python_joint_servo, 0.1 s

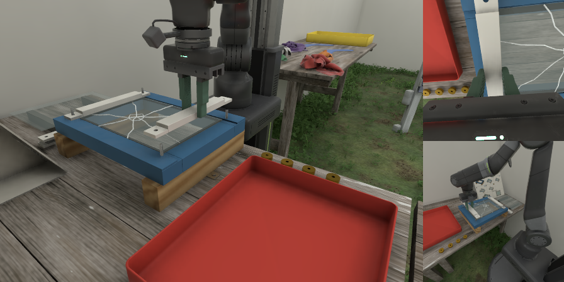R joints -29 30 86 0 64 30, 506 174 143, 0 0 -100, -1 -100 0, 29. Torso joints 413. Base. Camera 904 496 336, -73 -51 -46, -58 82 1
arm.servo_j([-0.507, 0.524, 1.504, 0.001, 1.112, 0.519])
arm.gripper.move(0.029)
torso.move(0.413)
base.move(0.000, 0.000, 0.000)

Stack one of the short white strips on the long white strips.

arm.servo_j([-0.408, 0.484, 1.545, 0.000, 1.112, 0.423])
arm.gripper.move(0.000)
